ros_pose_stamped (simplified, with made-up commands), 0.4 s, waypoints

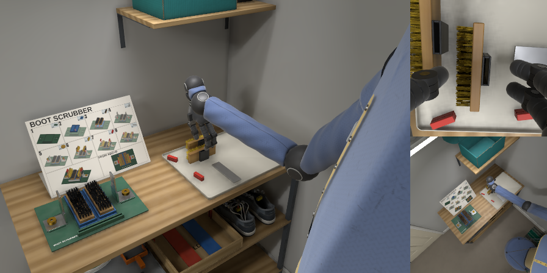R 815 -539 98, -7 -12 -99, -94 35 2, 73, tips 0 -48 177, 15 47 178, -15 47 178. Base. Camera 82 538 901, 48 -71 -52, -83 -56 1
pose: {position: {x: 0.8148, y: -0.5395, z: 0.0979}, orientation: {x: 0.571, y: -0.818, z: 0.031, w: 0.065}}
gripper: {position: 0.0732}
thumb: {thumb_x: 0.0000, thumb_y: -0.0485, thumb_z: 0.1766}
index: {index_x: 0.0152, index_y: 0.0473, index_z: 0.1779}
middle: {middle_x: -0.0152, middle_y: 0.0472, middle_z: 0.1779}
base: {forward: 0.0000, left: 0.0000, turn_left: 0.000}

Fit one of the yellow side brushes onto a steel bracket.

pose: {position: {x: 0.8146, y: -0.5391, z: 0.0972}, orientation: {x: 0.572, y: -0.817, z: 0.031, w: 0.064}}
gripper: {position: 0.0683}
thumb: {thumb_x: 0.0000, thumb_y: -0.0445, thumb_z: 0.1766}
index: {index_x: 0.0152, index_y: 0.0433, index_z: 0.1779}
middle: {middle_x: -0.0152, middle_y: 0.0432, middle_z: 0.1779}
base: {forward: 0.0001, left: 0.0000, turn_left: 0.001}
